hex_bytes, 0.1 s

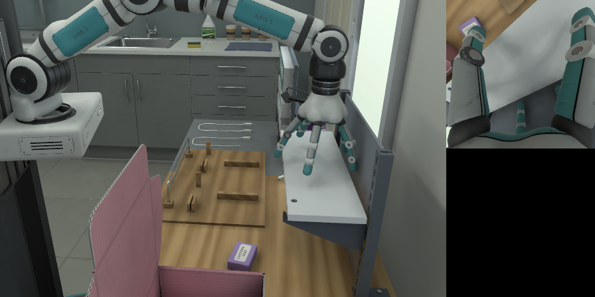R 220 393 864, 0 100 0, 100 0 -10, 158, tips 0 -92 146, 106 -35 135, 50 70 148, -50 71 148, -106 -35 135. Base. Camera 628, 0 40 92, 100 0 0

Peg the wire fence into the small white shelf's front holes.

87276C7E080080080008D8008278008008008007E67D980081A7E6800800800800800800800
